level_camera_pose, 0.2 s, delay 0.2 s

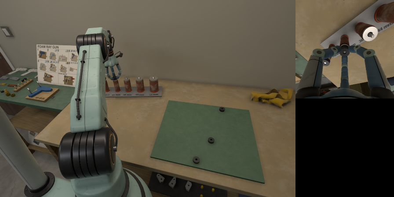R -266 540 936, 1 100 0, 34 0 -94, 22, tips 0 -19 146, 16 10 147, -17 10 147. Base. Camera 664, -6 62 78, 100 9 0
R433635484501600500534500406022t500500500i500500500m500500500 B500500500

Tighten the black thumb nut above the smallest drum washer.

R433635484501600500573500432039t500492499i509505499m493504499
